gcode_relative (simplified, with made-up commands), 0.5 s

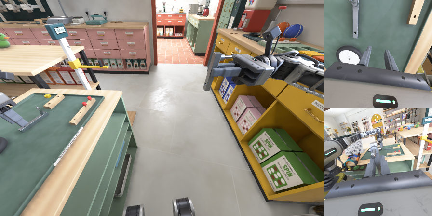R 403 -193 268, 2 100 -1, 100 -2 0, 15. L 435 469 102, 0 0 -100, -38 -92 0, 37. Base. Head -7 43. Camera 122 -10 406, 72 -9 -69, -12 -99 0

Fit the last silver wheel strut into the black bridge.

T1 G91 G1 X0.0 Y0.0 Z0.0 A0.0 B0.0 C0.0 S0.3
T2 G91 G1 X72.3 Y45.0 Z-36.3
